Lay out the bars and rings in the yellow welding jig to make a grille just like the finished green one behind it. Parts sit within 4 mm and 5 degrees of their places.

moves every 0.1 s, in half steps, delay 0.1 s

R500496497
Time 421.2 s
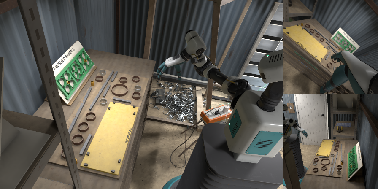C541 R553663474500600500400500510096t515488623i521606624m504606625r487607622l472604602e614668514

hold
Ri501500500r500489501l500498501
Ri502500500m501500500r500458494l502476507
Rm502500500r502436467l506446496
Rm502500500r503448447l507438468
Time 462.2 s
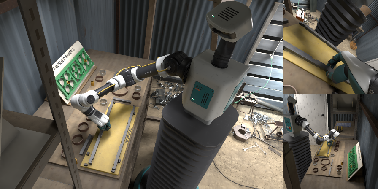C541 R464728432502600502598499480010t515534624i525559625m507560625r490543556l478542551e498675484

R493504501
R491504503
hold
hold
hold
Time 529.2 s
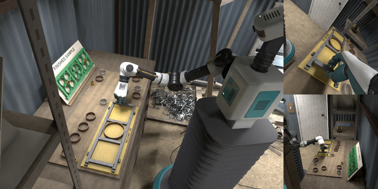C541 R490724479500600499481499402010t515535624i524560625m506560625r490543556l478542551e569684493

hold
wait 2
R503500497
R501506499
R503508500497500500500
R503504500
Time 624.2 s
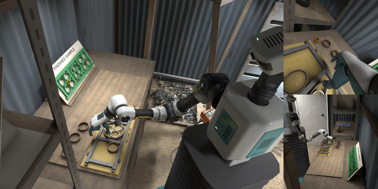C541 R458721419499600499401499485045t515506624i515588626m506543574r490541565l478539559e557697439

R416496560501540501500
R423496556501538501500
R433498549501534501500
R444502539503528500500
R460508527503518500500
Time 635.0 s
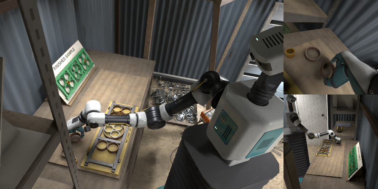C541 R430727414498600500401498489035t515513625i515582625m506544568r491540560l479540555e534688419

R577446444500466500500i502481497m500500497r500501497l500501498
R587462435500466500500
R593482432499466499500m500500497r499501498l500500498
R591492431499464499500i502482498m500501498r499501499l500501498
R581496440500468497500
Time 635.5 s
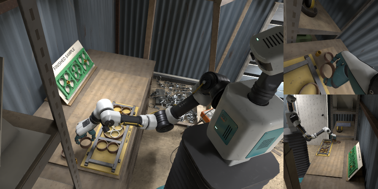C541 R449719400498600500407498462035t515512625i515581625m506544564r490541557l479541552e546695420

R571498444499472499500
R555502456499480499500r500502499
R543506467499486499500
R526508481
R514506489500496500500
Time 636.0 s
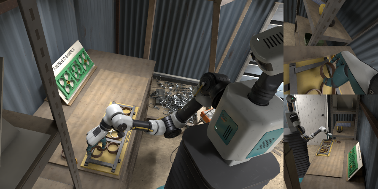C541 R464720389499600499416498446035t515512625i516581625m506545563r490543556l478542551e556701416

R506504495
R503500497
hold
hold
R501502499
R501506499
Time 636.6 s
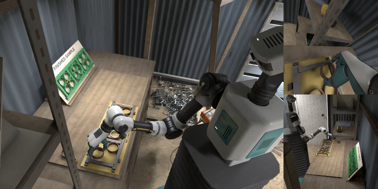C541 R465721388499600499417498445035t515512625i516581625m506545563r490543556l478542551e557701415

R503508500
R501504501
R504502504
R503500506
R504500504
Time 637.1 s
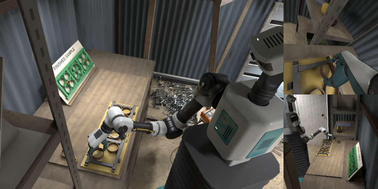C541 R465723389499600499417498445035t515512625i516581625m506545563r490543556l478542551e558702416

R503502503
R500508500
R499514499
R497512497
R499508499
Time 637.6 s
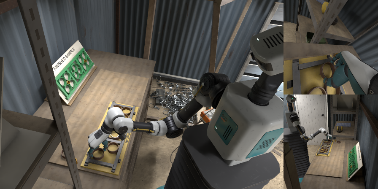C541 R464725389499600499417498445035t515512625i516581625m506545563r490543556l478542551e558702417

R499502499
hold
hold
hold
Rt501509499i500491499
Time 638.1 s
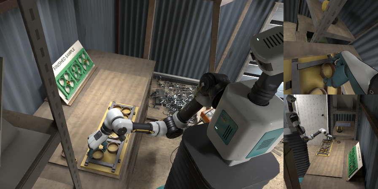C541 R464727389499600499417498445036t515512625i516581625m506545563r490543556l478542551e558702417

R501494499t501500500i500499500
Rt500498500i500502500
Rt500496500i501504500
Ri500504500
Ri500502500
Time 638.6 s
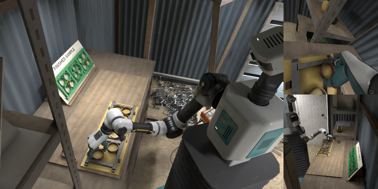C541 R464727389499600499417498445039t515510625i516583625m506545563r490543556l478542551e558702417

Rm500500502r500499501l500499501
R503496497m500499503r500499502
R503486497m500499504r500500503l500500502
R501476499m500499504r500500503l500500503
R494472500500502500500m500499505r500499504l500499503
R484478501500506500500t500498500i500503500m500500506r500500504l501498505
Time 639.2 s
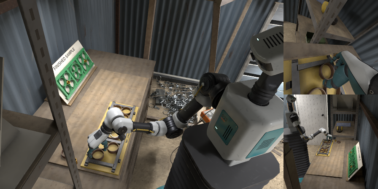C541 R464725389499600499417498445042t515507625i516585625m506544567r490542559l478542553e558702417

R465486500500510500500l501498504
R445494503500514500500m500500503r500500502l501499504
R422496505500518500500r500500502l500500502
R406496506500522500500i499500500m500500501l500500502
R401496506500520500500r500500502
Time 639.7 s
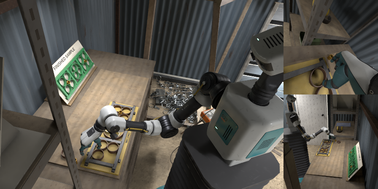C541 R453722390499600499412499453045t515506625i516588625m506543573r490542563l479539558e549698414

R404496506501520501500r500499501
R415496506501516501500
R428496505501514501500r500499501
R445498503
R459502503501506501500r500499501
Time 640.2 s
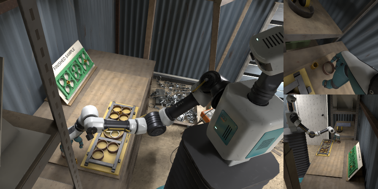C541 R431722392500600499406500466045t515505625i515588625m506544574r490541565l478539560e532686408

R479506501
R492506500
R499502499500500503500
hold
hold
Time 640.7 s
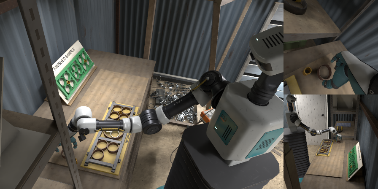C541 R424724393499600499405499469045t515505625i515588625m506544574r490540566l479539560e527681406

hold
R503504500
R504512499
R504522499
R503526497
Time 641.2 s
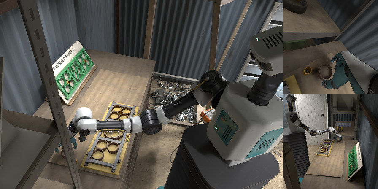C541 R425726393499600499405499469045t515505625i515588625m506544574r490540566l479539560e527681406

R501522499
R501512499t500505500i501494500
R501504499t500511500i501488500
R504500499t500511500i500489500
Rt500501500i500499500
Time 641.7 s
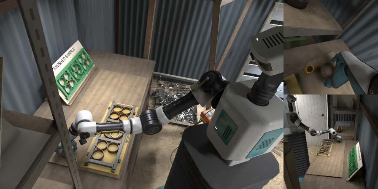C541 R424731393499600499405499469037t515510625i515581626m506544574r490540566l479539560e527681406

Rt500506500i500494500m500500498r500500498l500500498
Rt501513499i502487499m500500497r500500497l501500497
Rt501516498i501484498m500500497
Rt501518497i501482497m500500497r500500497l501501497
R509490497501498501500i501481497m500500497r500500497
R516476496500496500500t501518498m500500497l500500498
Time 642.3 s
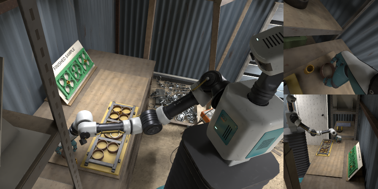C541 R425731393499600499405499469035t515512624i515581625m506544571r490540563l479539557e527681406

R536458494500494500500i502482498m500500497r500500497l500500498
R558442492500492500500
R582442488500488500500m500500497r500501497l500501498
R599450486500484500500
R609470485500482500500i502482497m500500497l500501498
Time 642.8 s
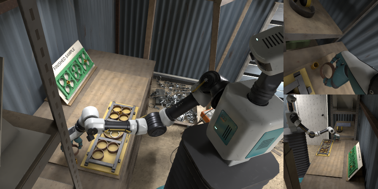C541 R435722391498600499407498463035t515512624i515580626m506544566r490540559l479540553e535689409

R614484484499480499500m500501498r499501498
R612494482500482497500
R611498484500484497500
R605498483500488497500m500501499r500502499l500501499
R594498486499490499500
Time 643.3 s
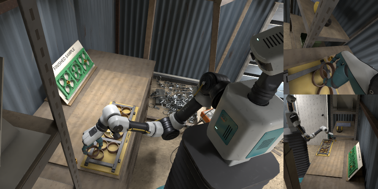C541 R461718388498600499413498450036t515511624i516580625m506545563r490541556l478541551e554700413

R577500488500492500500
R558508492501494499500
R538512494
R523512495
R510506496
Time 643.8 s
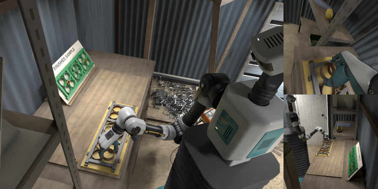C541 R478720385499600499416498445036t515511624i516580625m506545562r490543556l478542551e569705412

hold
R501498499
hold
hold
R500502497
R499506499
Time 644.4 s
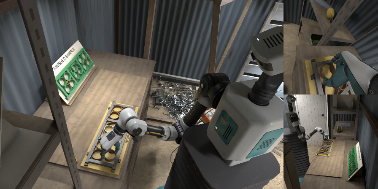C541 R480721385499600499416499445036t515511624i516580625m506545562r490543556l478542551e570705411

R500508500
R499506501
R497502503
R497500506
R498500504
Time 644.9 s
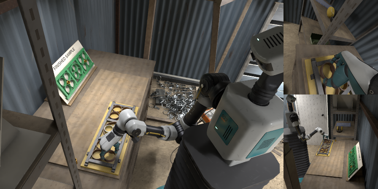C541 R479723386499600499416499445036t515511624i516580625m506545562r490543556l478542551e570706412

R500504503
R501510499
R503514497
R504514496
R503508497
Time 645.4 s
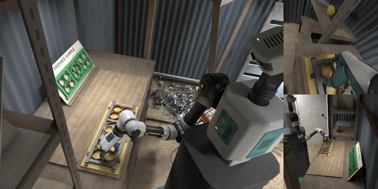C541 R479726386499600499416499445036t515511624i516580625m506545562r490543556l478542551e571706414

hold
R500498497
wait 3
Rt501509499i500491499
R501494499t499500500i500499500
Rt500498500i500502500
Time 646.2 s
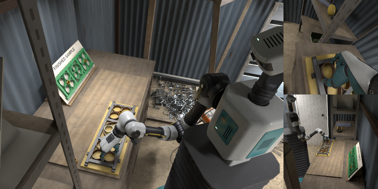C541 R479727386499600499416499445036t515511624i515580625m506545562r490543556l478542551e572706413

Rt500496500i500504500
hold
hold
Rt501496500
R501496499
R500484497500498500500t501496500
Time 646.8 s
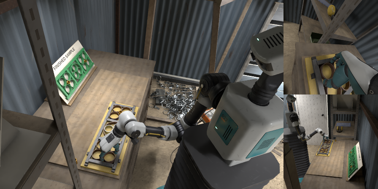C541 R479727386499600499416499445041t514509624i515585625m506545562r490543556l478542551e571706413

R494470497t501505500i500494500m500498512r500497510l501497509
R476464495499494501500t501512500i500488500
R454468492499488501500t500512500i500488500r500498509
R425478488499482501500t500510500i500495500
R404488483499480501500t500504500i500498500
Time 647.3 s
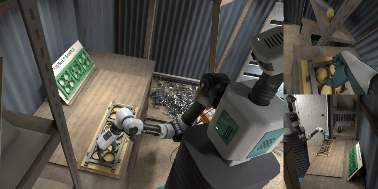C541 R474721386498600499419498442028t515516624i515575626m506543574r490540565l479539559e565704414

R392496481499478501500i500494499m500500499r500500499
R392498481500480503500t500502500i500496500m500501500r500501500
R400496484500482503500m500501500r500501500
R414496485500486503500t501509499i501493499m500500499r500500499l500500499
R432498489499490501500t500503499i500497499m500499500r500499500l501500500
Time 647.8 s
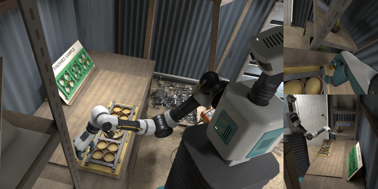C541 R449720382499600498430497429021t515521625i515570625m506544574r490541566l479539560e541693411

R449502490499494501500t500501500i500501500l501500500
R470506495i499504501m500500501r500500501l500500501
R487506495
R497504497500500503500
hold
